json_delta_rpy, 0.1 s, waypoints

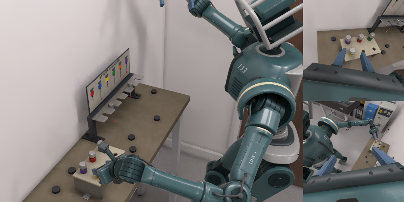R 377 -80 532, -21 77 -61, 89 41 21, 110. L 561 405 146, 60 -52 -61, -65 -76 1, 44. Base. Camera 285 1154 982, 12 -80 -59, -99 -15 1

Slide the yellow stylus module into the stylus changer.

{"right": {"position": {"x": 0.0, "y": 0.2, "z": -0.6}}, "left": {"position": {"x": 2.3, "y": -1.7, "z": -4.0}, "rotation": {"roll": 0.0, "pitch": 0.0, "yaw": 0.1}}, "base": {"forward": -0.4, "left": 0.2, "turn_left": 0.0}}
